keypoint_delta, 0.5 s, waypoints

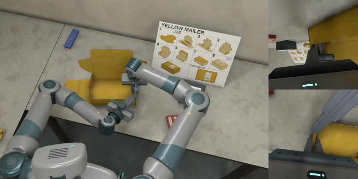R 16 1381 706, 4 100 1, -100 4 2, 11. L 11 1303 643, 48 40 78, -85 2 52, 0. Base. Camera 1396, 1 89 46, 100 -1 0

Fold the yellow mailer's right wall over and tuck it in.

R498508500503500499512501499 L426468508480530491488530488 B500500500
